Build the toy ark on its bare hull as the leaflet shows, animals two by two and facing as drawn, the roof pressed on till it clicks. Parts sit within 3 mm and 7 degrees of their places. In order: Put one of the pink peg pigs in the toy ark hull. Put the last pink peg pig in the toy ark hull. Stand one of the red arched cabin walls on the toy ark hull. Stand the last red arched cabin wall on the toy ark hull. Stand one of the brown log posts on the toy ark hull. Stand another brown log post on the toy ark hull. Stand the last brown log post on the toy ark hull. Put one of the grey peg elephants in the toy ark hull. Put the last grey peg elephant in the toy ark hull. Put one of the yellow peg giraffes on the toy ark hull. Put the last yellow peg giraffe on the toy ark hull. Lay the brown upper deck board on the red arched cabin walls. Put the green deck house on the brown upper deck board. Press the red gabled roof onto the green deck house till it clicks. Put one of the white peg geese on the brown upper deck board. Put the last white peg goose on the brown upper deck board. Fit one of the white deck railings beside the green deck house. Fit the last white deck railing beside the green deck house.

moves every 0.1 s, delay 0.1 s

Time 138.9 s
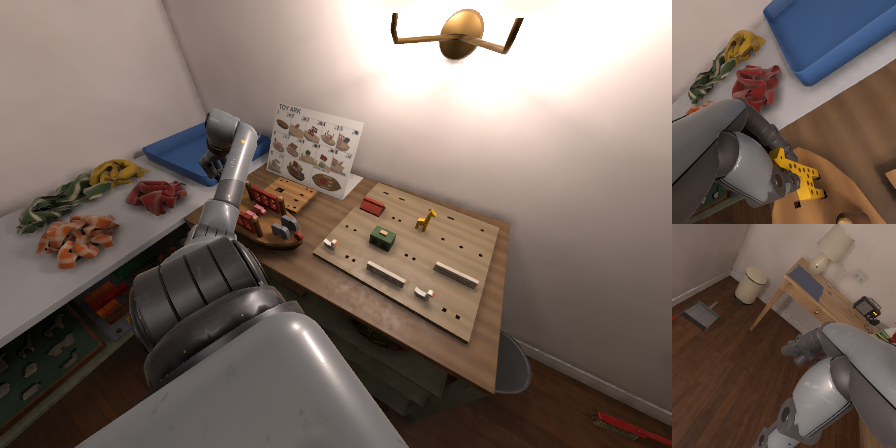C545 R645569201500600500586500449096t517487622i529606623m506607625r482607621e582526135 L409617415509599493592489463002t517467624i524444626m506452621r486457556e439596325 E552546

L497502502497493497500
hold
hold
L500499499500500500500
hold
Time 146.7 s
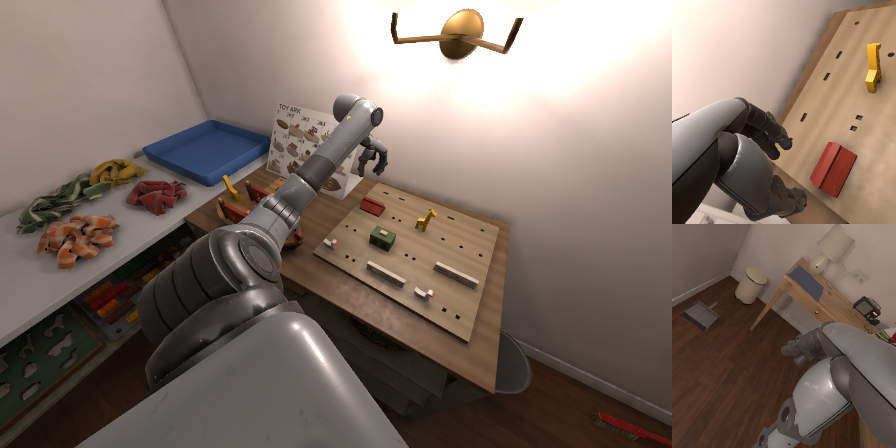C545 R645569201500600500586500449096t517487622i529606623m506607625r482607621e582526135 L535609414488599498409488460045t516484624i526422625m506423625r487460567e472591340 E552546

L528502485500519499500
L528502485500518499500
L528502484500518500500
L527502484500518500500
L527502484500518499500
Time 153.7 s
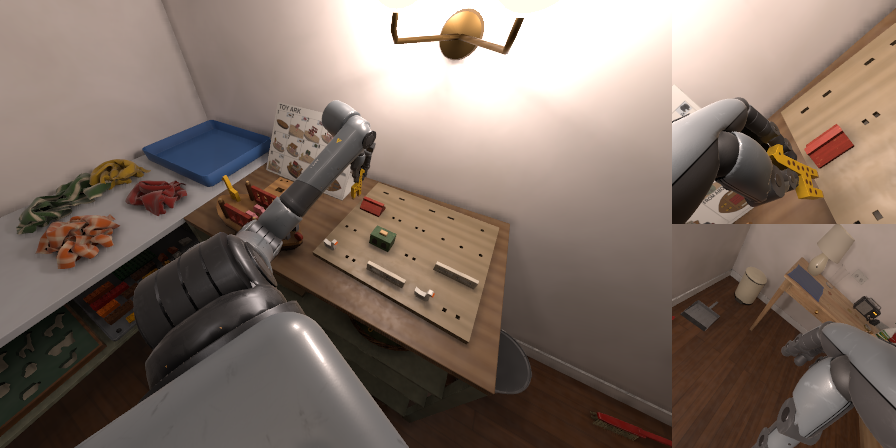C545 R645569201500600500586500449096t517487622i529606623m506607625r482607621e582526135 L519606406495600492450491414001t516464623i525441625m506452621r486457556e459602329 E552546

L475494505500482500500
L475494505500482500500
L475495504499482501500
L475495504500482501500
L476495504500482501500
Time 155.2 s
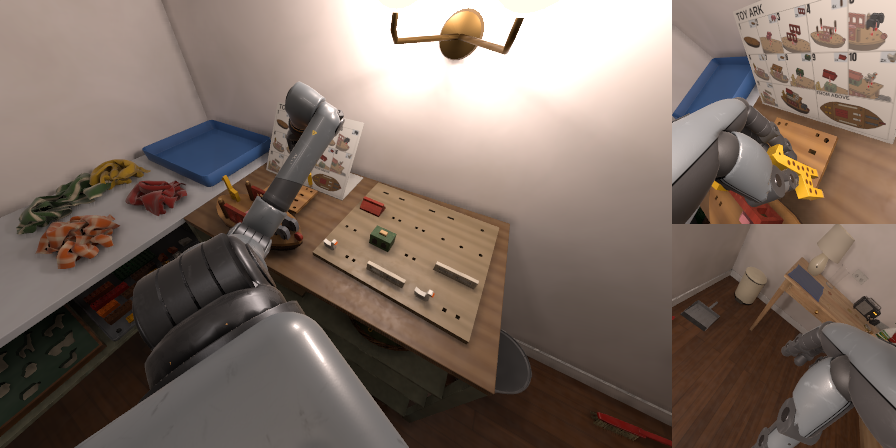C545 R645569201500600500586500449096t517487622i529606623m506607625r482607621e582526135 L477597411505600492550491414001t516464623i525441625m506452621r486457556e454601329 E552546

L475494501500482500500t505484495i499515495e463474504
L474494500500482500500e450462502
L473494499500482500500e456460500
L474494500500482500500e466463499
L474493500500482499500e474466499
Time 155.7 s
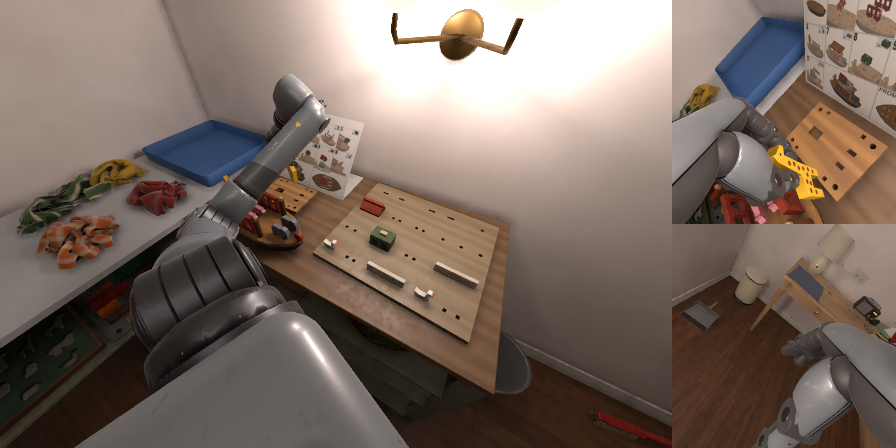C545 R645569201500600500586500449096t517487622i529606623m506607625r482607621e582526135 L464595411507600495577491436001t517465623i524442626m506452621r486457556e434584329 E552546

L471492500500482499500e478469497
L466492499500483500500e481473495
L457491498500487500500e478474489
L450489497500492500500e475473484
L447488496500496500500e476478481
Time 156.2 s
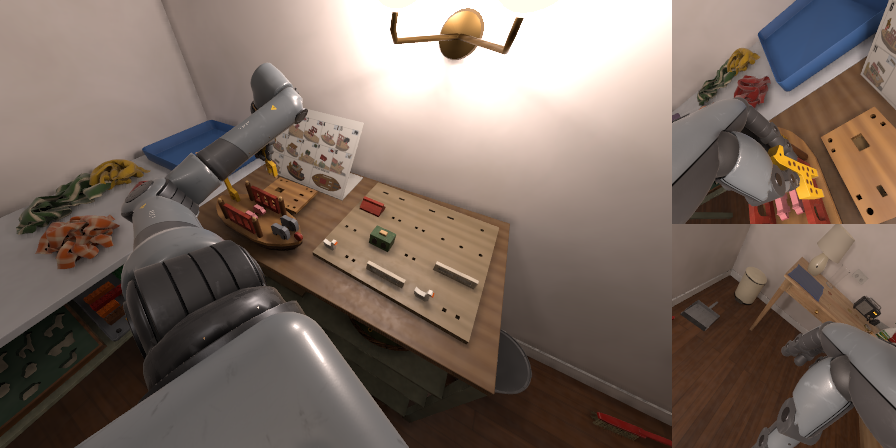C545 R645569201500600500586500449096t517487622i529606623m506607625r482607621e582525134 L444590411509600497592490461001t517465624i524442626m506452621r486457556e421568324 E552546

L448488495e481488482
L448491495500500501500
L448496495
L452507495
L459519495
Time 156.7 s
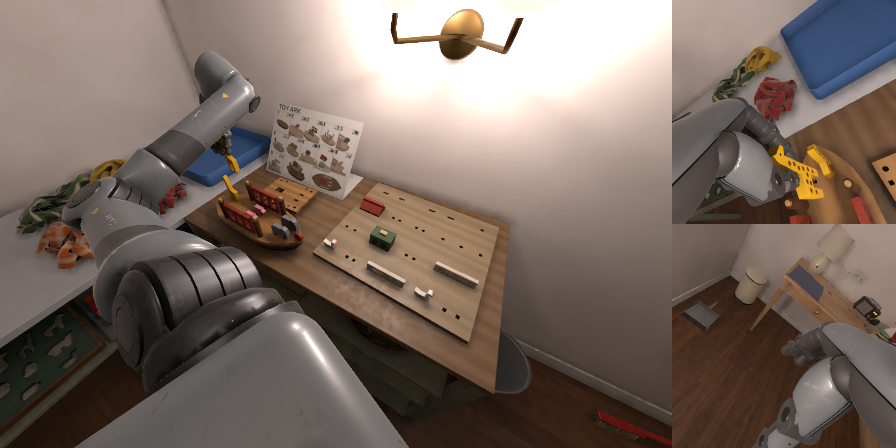C545 R645569201500600500586500449096t517487622i529606623m506607625r482607621e582526135 L418586409509600497592490463001t517465624i524442626m506452621r486457556e414566317 E552546

L472535497
L484547498e495514487
L492548499e497513489
L494542499e499512492
L497532499e500510494
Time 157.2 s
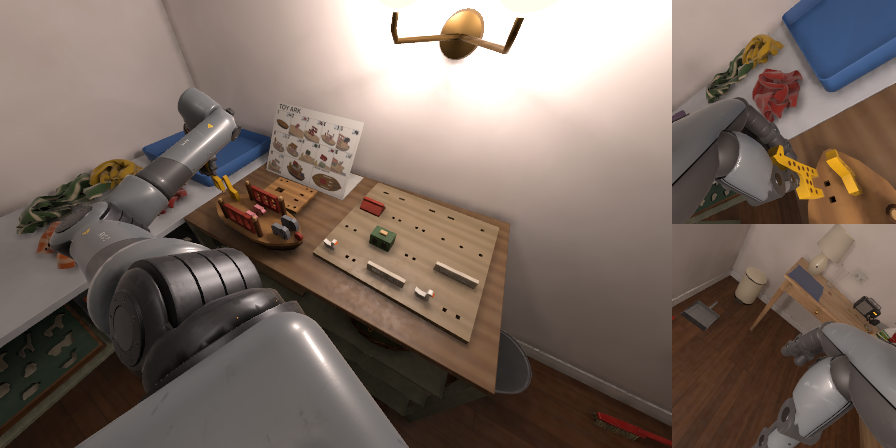C545 R645569201500600500586500449096t517487622i529606623m506607625r482607621e582525134 L404607407509600497592491463001t517465624i524442626m506452621r486457556e411574309 E552546

L498523499i499515494m500499501e500507496
L500512499
Li499514494m500501500
L500500500
hold
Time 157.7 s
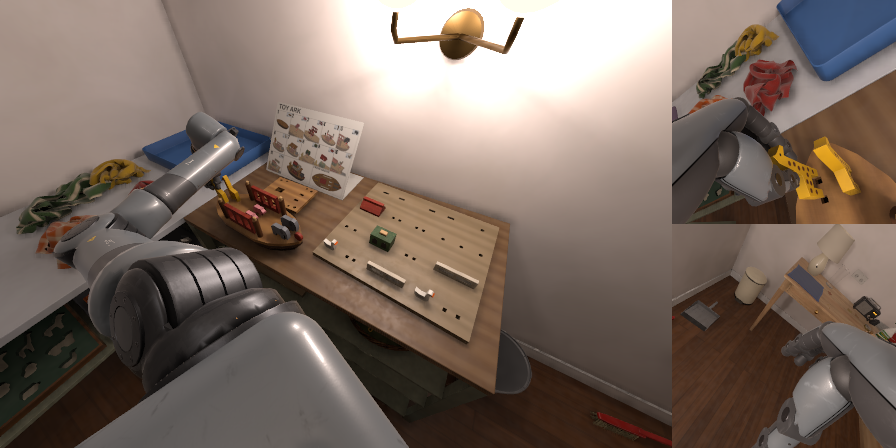C545 R645569201500600500586500449096t517487622i529606623m506607625r482607621e582526135 L403616407509600497593491463001t517465624i524442625m506453621r486457556e411576308 E552546

L500500500
L501502500498499500500
L501504500496497499500
L500505501496496499500
L500505501496497499500
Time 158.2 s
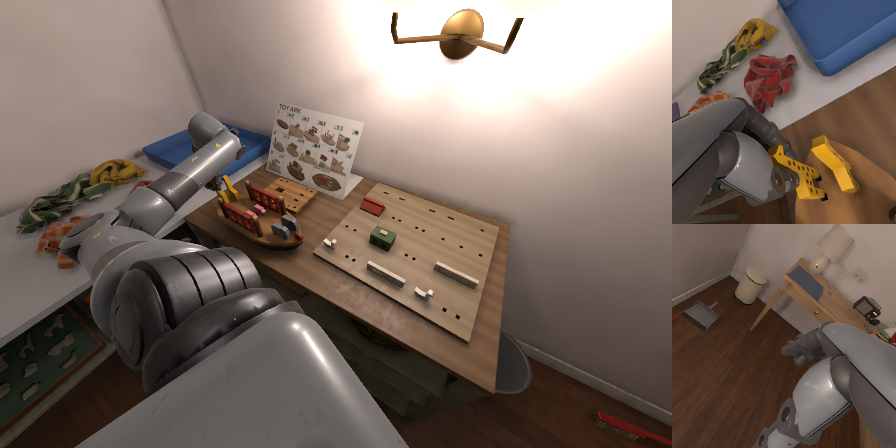C545 R645569201500600500586500449096t517487622i529606623m506607625r482607621e582526135 L403617407510599494593489466001t517465623i524442625m506453621r486457556e412576310 E552546

L500503500
L500501500500499500500
hold
hold
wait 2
L500500499500501501500
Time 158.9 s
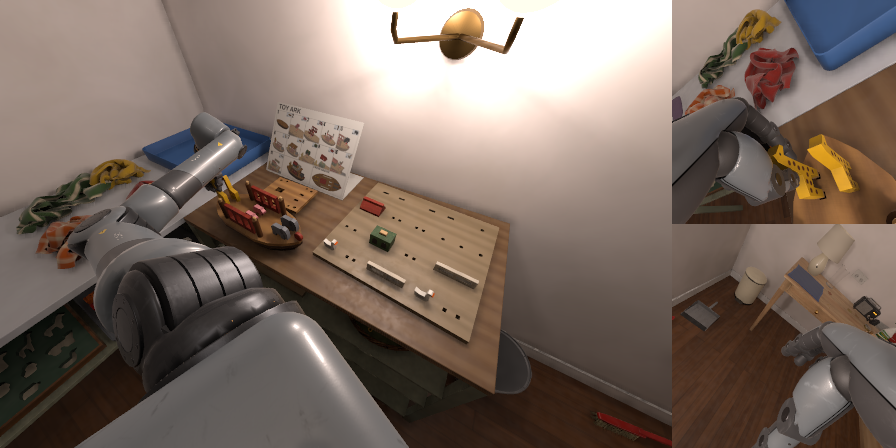C545 R645569201500600500586500449096t517487622i529606623m506607625r482607621e582526135 L403618407511599492594487469001t517465623i524442625m506453621r486457556e413576312 E552546

L500501499
L500502499
L500502500
L500503500
L500503500
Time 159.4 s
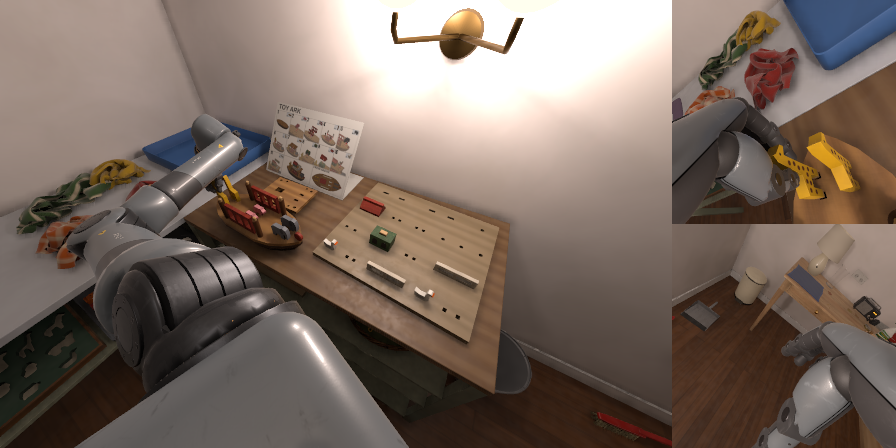C545 R645569201500600500586500449096t517487622i529606623m506607625r482607621e582526135 L403619407510599491594488468001t517465623i524442625m506453621r486457556e413576311 E552546

L500502500
L500502500
L500502500
L500502500
L500502500
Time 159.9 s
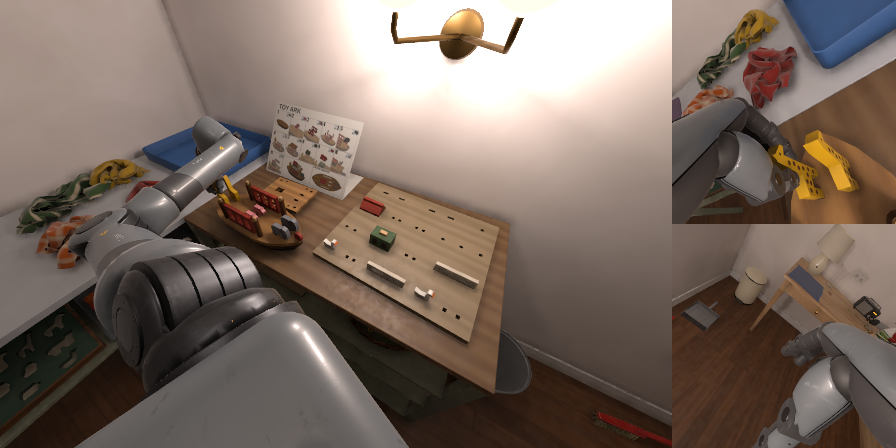C545 R645569201500600500586500449096t517487622i529606623m506607625r482607621e582526135 L403621407510599491594488468001t517465623i524442625m506453621r486457556e413576311 E552546

L500502500
L500502500
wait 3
L500501500t502492498i499508498
Lt501500500i500501500
L500501500t500501500i500499500m500499500
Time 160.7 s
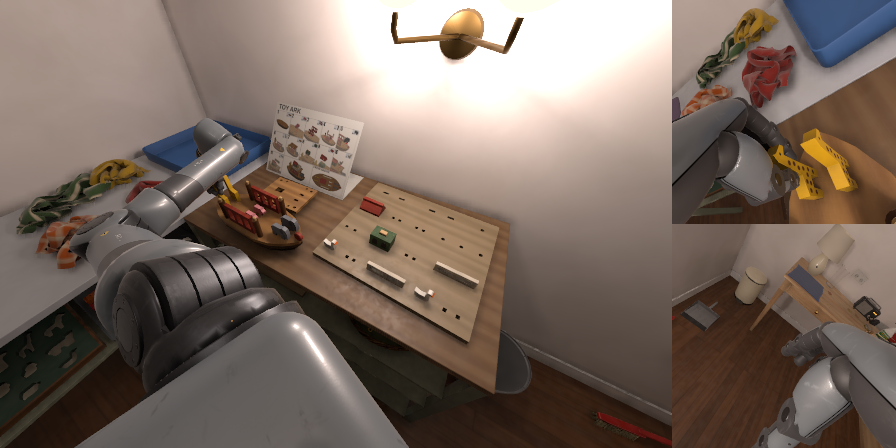C545 R645569201500600500586500449096t517487622i529606623m506607625r482607621e582526135 L403622407510599491594488468002t517465624i525441626m506453621r486457556e413577311 E552546

Lt500501499i500499499m500498500
Lt500502499i500498499m500497500
Lt500502500i500497500m500496501
Lt500508500i501492500m500486502r500501504
Lt500512501i501489500m500480503r500503506
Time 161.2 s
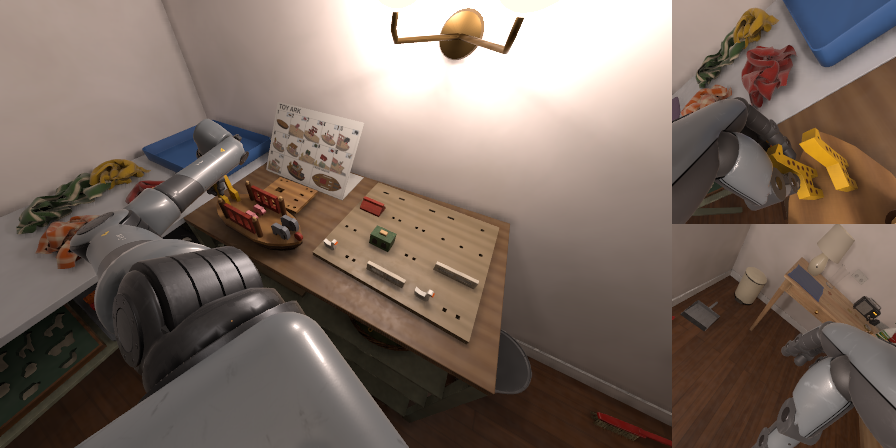C545 R645569201500600500586500449096t517487622i529606623m506607625r482607621e582526135 L403622407510599491594488468007t517468623i525439625m506450621r486457556e413577311 E552546

Lt500515500i501486499m500480502r500503507
Lt500510500m500485501r500501505
Lm500491501r500500504
Li500498500
Lr500500502
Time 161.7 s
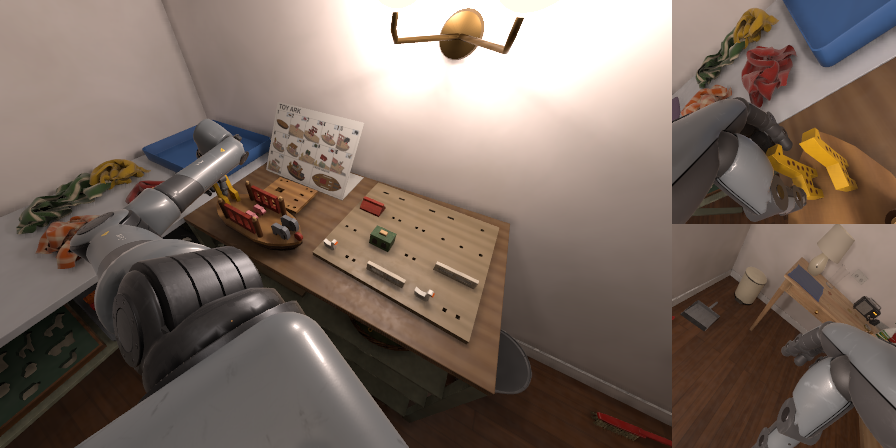C545 R645569201500600500586500449096t517487622i529606623m506607625r482607621e582526135 L403622407510599491594488468044t517484624i526423624m506424625r487460565e413577311 E552546

hold
L500498499
L500490499
L500481500
L500471500
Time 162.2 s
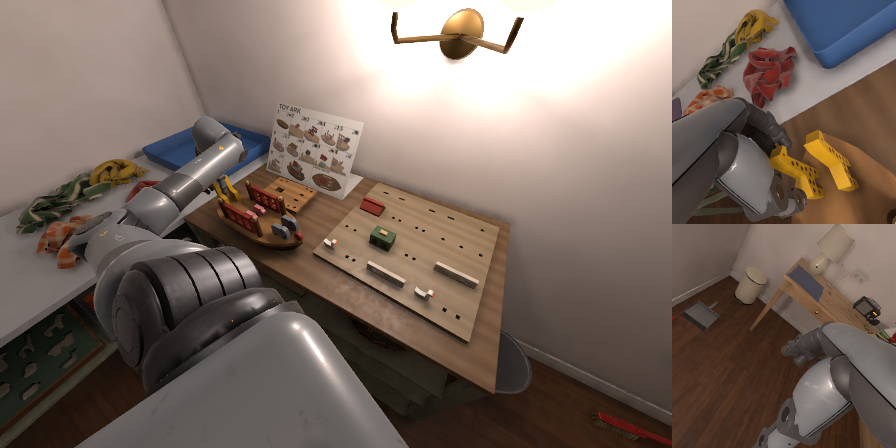C545 R645569201500600500586500449096t517487622i529606623m506607625r482607621e582526134 L403619407510599492594488468045t516484623i526422624m506423625r487460567e413577311 E552546

L500467500e498487504
L500468500e498486504
L500473500
L500485500
hold
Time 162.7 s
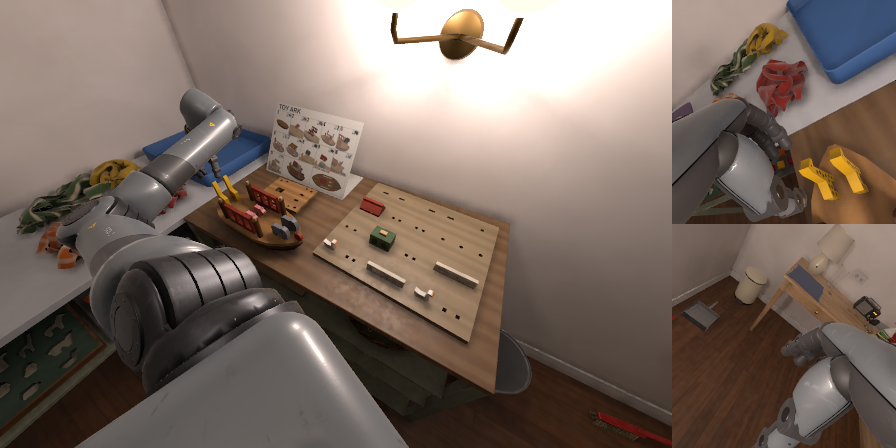C545 R645569201500600500586500449096t517487622i529606623m506607625r482607621e582526135 L403604407510599492594488468045t516484623i526422624m506423625r487460567e412571313 E552546

hold
hold
hold
B500500499
B500500491
B500500476
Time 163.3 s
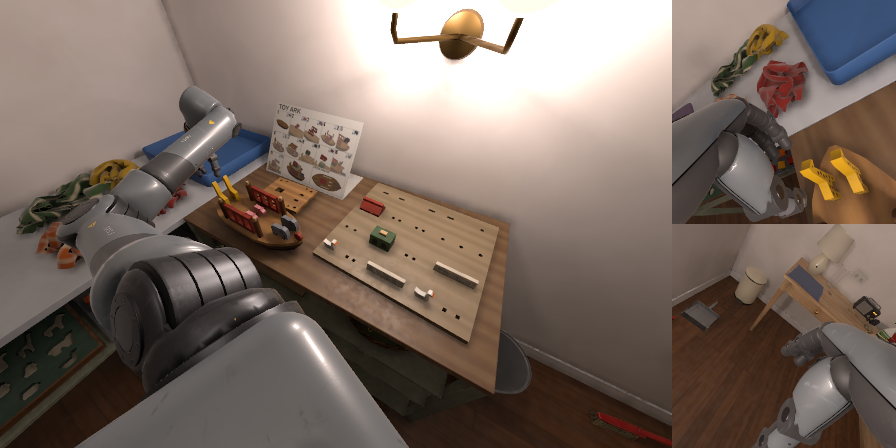C545 R645569201500600500586500449096t517487622i529606623m506607625r482607621e582526135 L404603407510599491594488468045t516484623i526422624m506423625r487460567e413571313 E552546

R500500499 L501500500 B500500459
L502499500 B500500445
R501501498 B500500436
L502499500 B500500433
R500500499 B500500433
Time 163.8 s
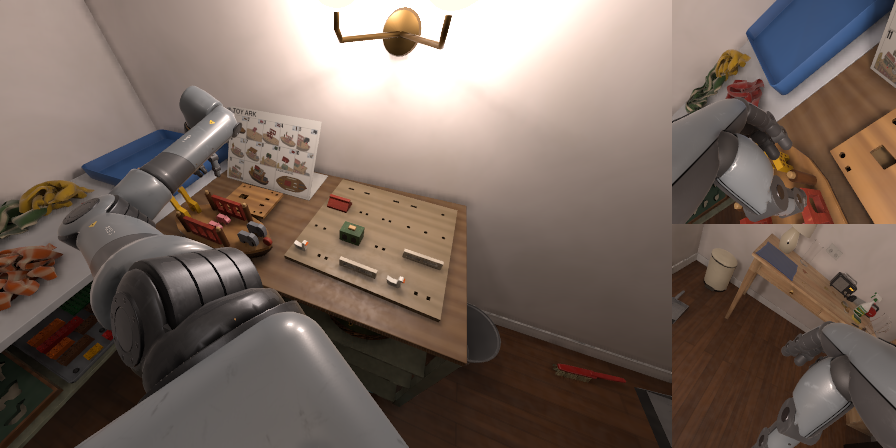C545 R645570201500600500586500449096t517487622i529606623m506607625r482607621e581525134 L404603407510599491594488468045t516484623i526422624m506423625r487460567e412571313 E552546

B500500438
B500500447
B500500460
R499500501 L498500499 B500500475
hold
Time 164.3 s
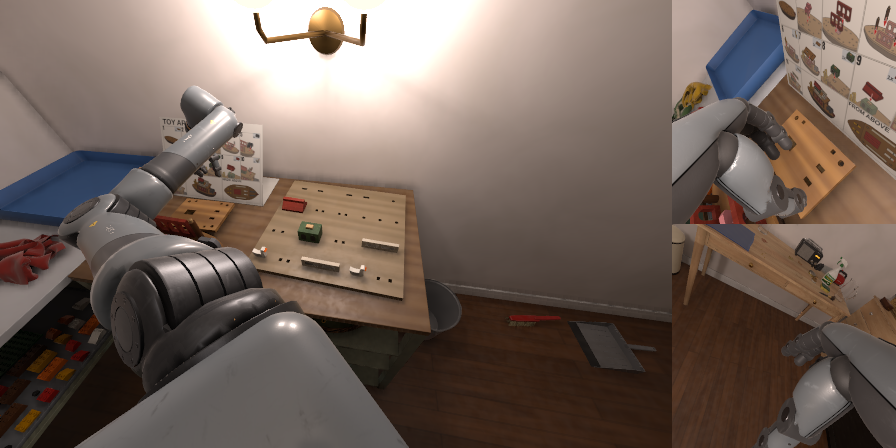C545 R645570201500600500586500449096t517487622i529606623m506607625r482607621e581525134 L404603407509599491594488468045t517484623i526422624m506423625r487460567e412571313 E552546

R499499502 L497501499
R500499502 L498501500
hold
hold
hold
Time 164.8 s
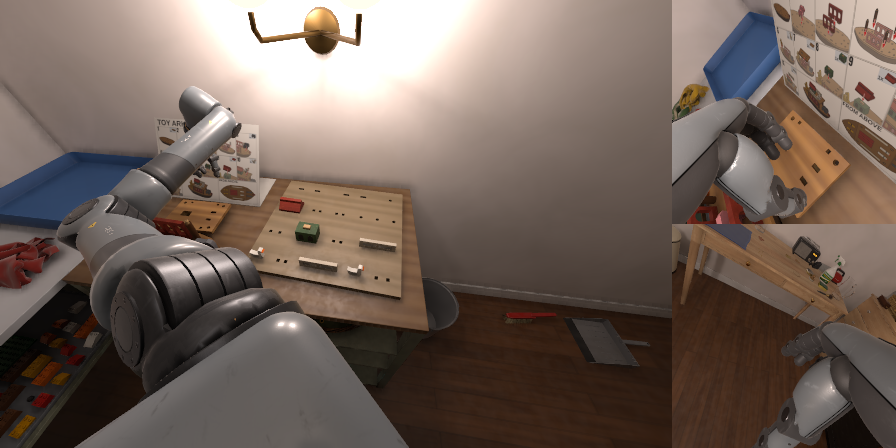C545 R645569201500600500586500449096t517487622i529606623m506607625r482607621e582526135 L403603407510599491594488468045t516484623i526422624m506423625r487460567e412571313 E552546

hold
hold
L488501502500503500500
L477501504500506501500t500502500i500498500m500497500
L472501504501511501500t500508500i501492500m500491500
L471501504502515501500t500512500i501488500m500488500
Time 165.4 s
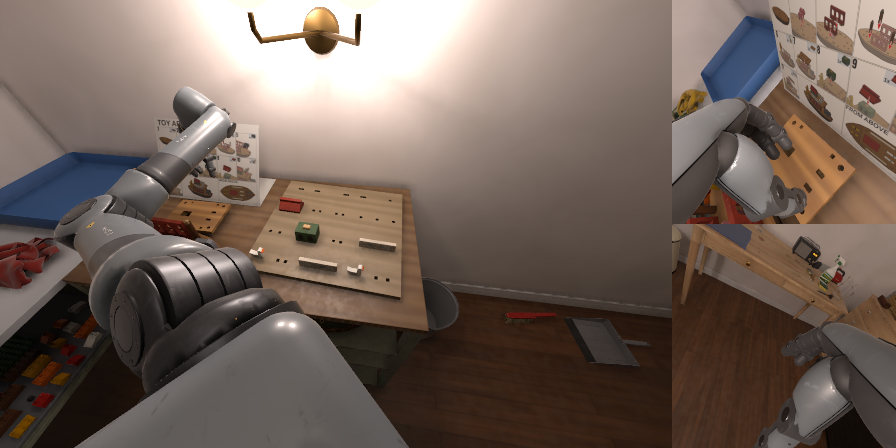C545 R645569201500600500586500449096t517487622i529606623m506607625r482607621e582526135 L397604408508599491592489462047t516485624i526421624m506421625r487460567e411570312 E552546

L471502503502517501500
L472501502502518501500
L472502501502518501500
L472502500502517501500
L472502497502517501500
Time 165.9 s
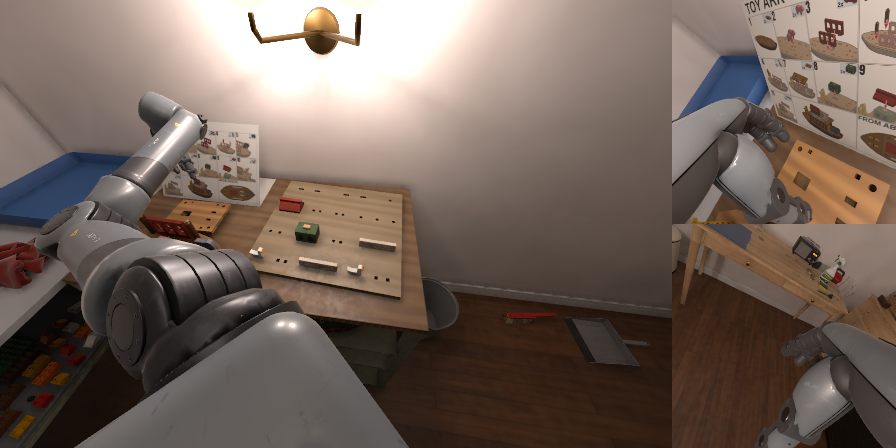C545 R645569201500600500586500449096t517487622i529606623m506607625r482607621e582526135 L381604409504600491574491433069t516496624i527410624m506411625r487460567e409570307 E552546

L473502494502517501500
L475502489502518501500
L478502485502518501500e492500483
L482502480502517500500
L487503476502517500500e494511477
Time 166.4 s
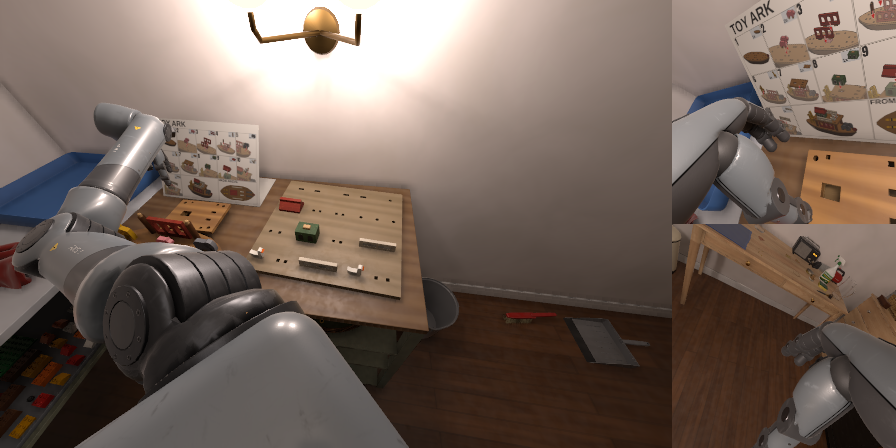C545 R645569201500600500586500449096t517487622i529606623m506607625r482607621e582526135 L367606404500600494548495412069t516496624i527410624m506411625r487460567e405571299 E552546

L493503473502518500500e497518477
L497502472502518500500e497516478
L500502472501517500500e501518479
L502503471501517499500e502518481
L504503472501518499500
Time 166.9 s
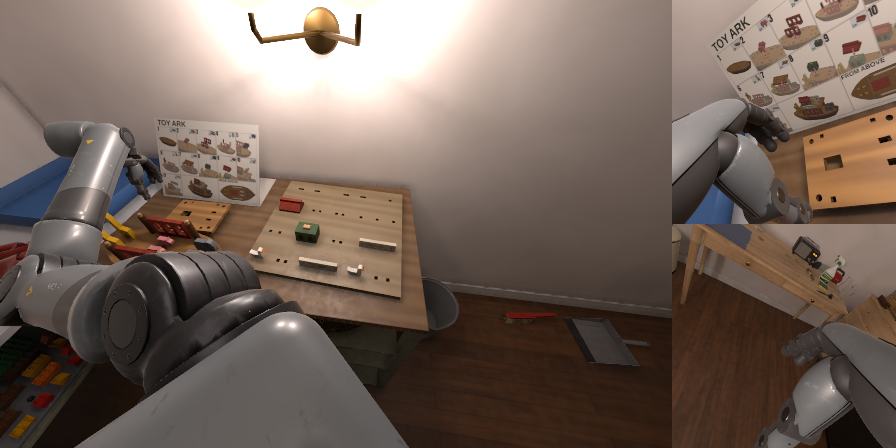C545 R645569201500600500586500449096t517487622i529606623m506607625r482607621e582526135 L365607389498600498516499401069t516496624i527410624m506411625r487460567e405581286 E552546

L505503472501518499500
L506503472501517498500
L507503471500515498500
L507503474500510499500e504511485
L506503480500506499500e508516491
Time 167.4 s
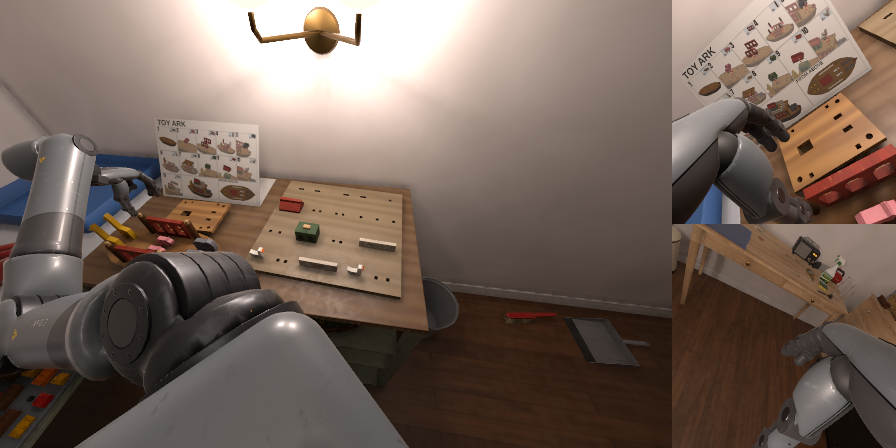C545 R645569201500600500586500449096t517487622i529606623m506607625r482607621e582525135 L367608374499600501485501401069t516496624i527410624m506411625r487460567e406585275 E552546

L504502489e505510497
hold
L500501500
hold
hold
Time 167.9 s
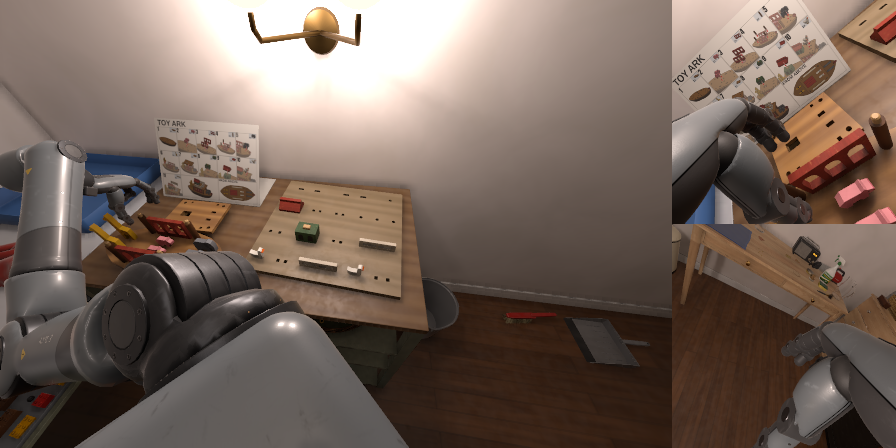C545 R645569201500600500586500449096t517487622i529606623m506607625r482607621e582526135 L369609369500600501481501402069t516496624i527410624m506411625r487460567e407588274 E552546

hold
L500492500
L500484500
L500488500
hold
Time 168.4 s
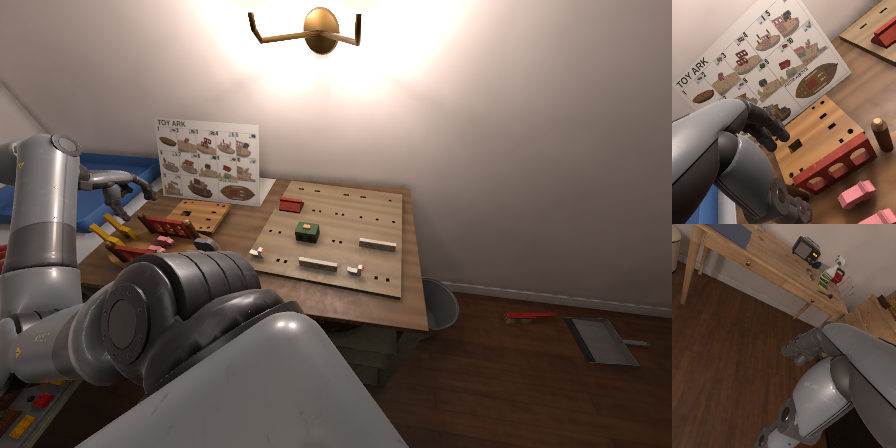C545 R645569201500600500586500449096t517487622i529606623m506607625r482607621e582526135 L369605369500600501481501402069t516496624i527410624m506411625r487460567e406586274 E552546

hold
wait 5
B500500504
B500500516
B500500534
R500500501 L498500499 B500500550
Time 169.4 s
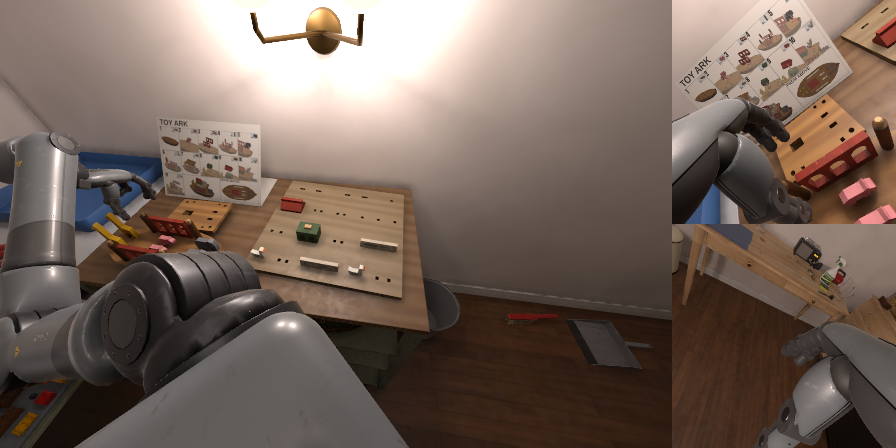C545 R645569201500600500586500449096t517487622i529606623m506607625r482607621e583526136 L369605369500600501481501402069t516496624i527410624m506411625r487460567e405586273 E552546

R500500502 B500500561
L498500499 B500500566
R500500501 B500500567
B500500563
B500500554
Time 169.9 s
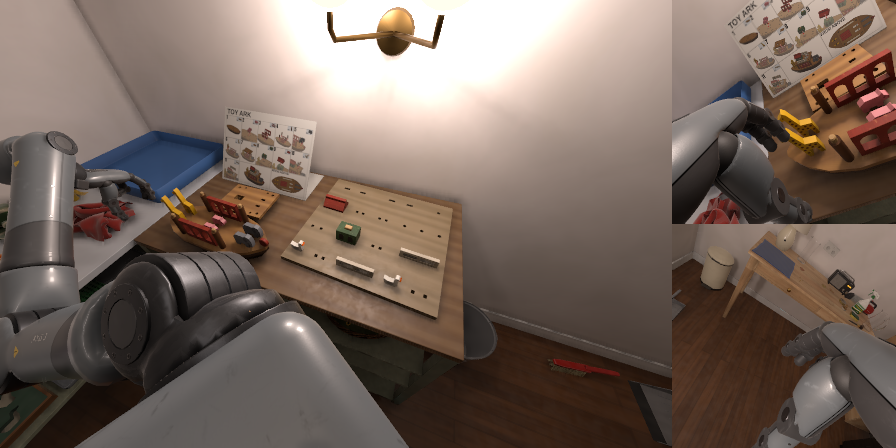C545 R645569201500600500586500449096t517487622i529606623m506607625r482607621e584526137 L368605369500600501481501402069t516496624i527410624m506411625r487460567e405586272 E552546

B500500541
R500500499 L501500501 B500500526
L502500501
R500500498 L502500501
hold
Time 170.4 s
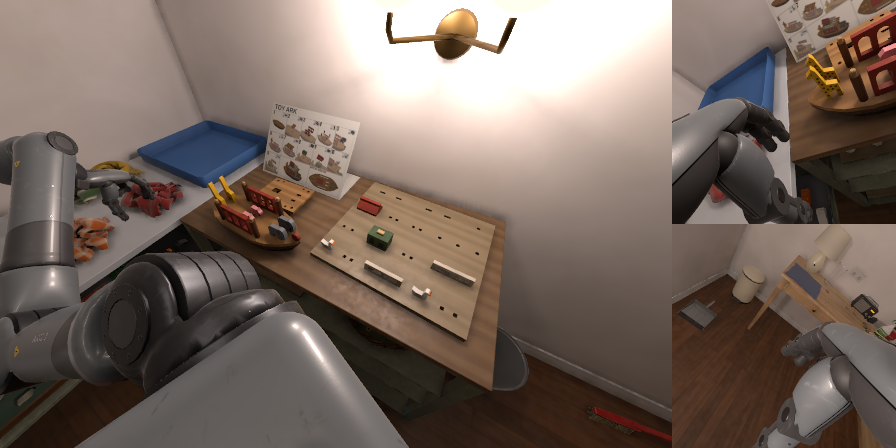C545 R645569201500600500586500449096t517487622i529606623m506607625r482607621e582526135 L368605369500600501481501402069t516496624i527410624m506411625r487460567e406586274 E552546

hold
hold
hold
hold
L501500502
